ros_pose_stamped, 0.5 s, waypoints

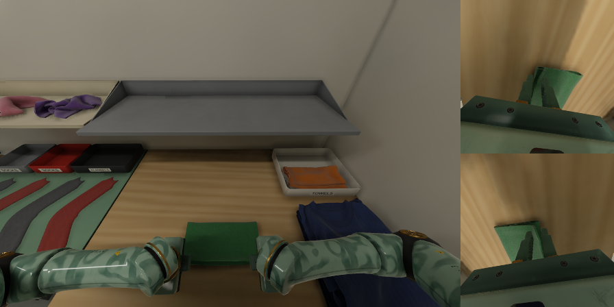R 287 -95 59, 26 1 -96, -96 -2 -26, 18. L 283 148 61, 26 1 -97, 97 3 26, 18. Base. Head 0 40. Camera 142 0 610, 76 0 -64, 0 -100 0
right_pose: {position: {x: 0.2875, y: -0.0953, z: 0.0585}, orientation: {x: -0.710, y: 0.692, z: -0.093, w: 0.094}}
right_gripper: {position: 0.0181}
left_pose: {position: {x: 0.2834, y: 0.1478, z: 0.0606}, orientation: {x: 0.691, y: 0.711, z: 0.094, w: 0.091}}
left_gripper: {position: 0.0182}
base: {forward: 0.0000, left: 0.0000, turn_left: 0.000}
head: {pan: -0.001, tilt: 0.699}

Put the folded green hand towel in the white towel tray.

right_pose: {position: {x: 0.2894, y: -0.0953, z: 0.0606}, orientation: {x: -0.729, y: 0.672, z: -0.096, w: 0.094}}
right_gripper: {position: 0.0501}
left_pose: {position: {x: 0.2858, y: 0.1479, z: 0.0631}, orientation: {x: 0.710, y: 0.691, z: 0.096, w: 0.094}}
left_gripper: {position: 0.0483}
base: {forward: -0.0001, left: 0.0000, turn_left: 0.000}
